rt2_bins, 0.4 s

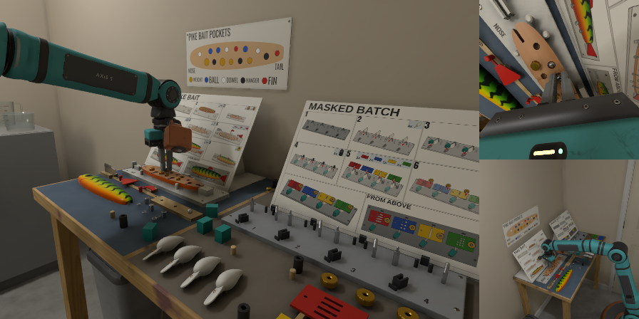R 602 -508 45, 0 0 -100, 48 -88 0, 10. Base. Camera -267 -637 300, 96 -11 -26, -11 -99 3

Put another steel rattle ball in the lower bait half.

0 128 128 128 128 128 128 198 128 128 128
